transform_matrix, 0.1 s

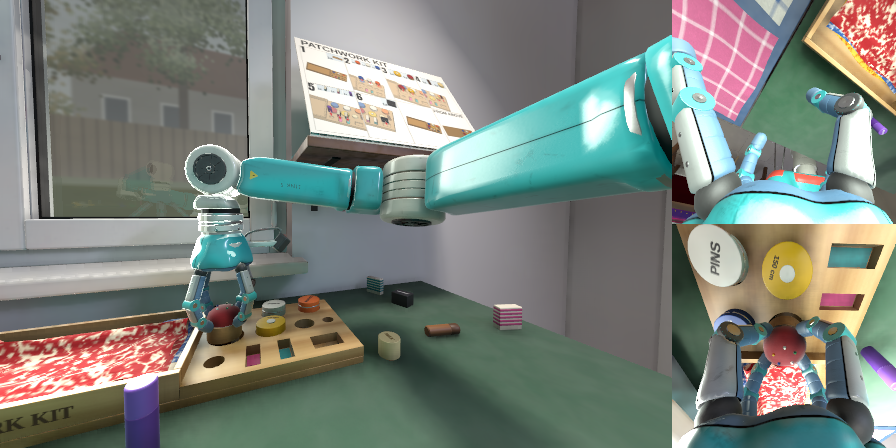R 523 -113 836, 0 -2 -100, -51 86 -1, 39, tips 0 -25 122, 26 0 122, 0 27 122, -26 0 123. L 441 251 968, 0 1 -100, 88 -47 0, 67, tips 0 40 124, 96 0 109, 0 -40 123, -96 0 109. Base. Head -36 2. Camera 152 -53 987, 81 -59 -4, -59 -81 0
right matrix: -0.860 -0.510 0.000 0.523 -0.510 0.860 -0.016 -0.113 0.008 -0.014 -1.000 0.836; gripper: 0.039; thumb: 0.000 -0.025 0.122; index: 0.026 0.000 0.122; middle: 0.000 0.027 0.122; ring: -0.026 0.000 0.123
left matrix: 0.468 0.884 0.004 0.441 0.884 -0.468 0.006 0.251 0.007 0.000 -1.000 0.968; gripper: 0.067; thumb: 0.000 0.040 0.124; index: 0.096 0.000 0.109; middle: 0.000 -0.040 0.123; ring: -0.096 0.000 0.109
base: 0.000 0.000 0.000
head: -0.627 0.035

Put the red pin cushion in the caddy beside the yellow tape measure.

right matrix: -0.860 -0.510 0.000 0.521 -0.510 0.860 -0.016 -0.115 0.008 -0.014 -1.000 0.836; gripper: 0.024; thumb: 0.000 -0.005 0.112; index: -0.004 0.000 0.106; middle: 0.000 -0.003 0.107; ring: 0.004 0.000 0.106
left matrix: 0.468 0.884 0.004 0.441 0.884 -0.468 0.006 0.250 0.007 0.000 -1.000 0.968; gripper: 0.066; ring: -0.096 0.000 0.108
